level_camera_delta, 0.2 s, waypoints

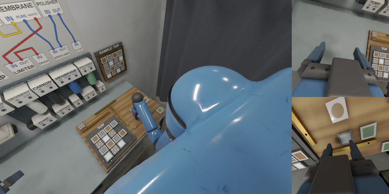R -54 756 425, 0 100 -1, 77 1 63, 56. L -562 551 -5, -44 80 41, 68 0 74, 94. Base. Camera 820, 0 77 63, 100 0 0

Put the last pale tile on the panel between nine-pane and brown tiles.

R508506514501488500500 L500500500 B500500500
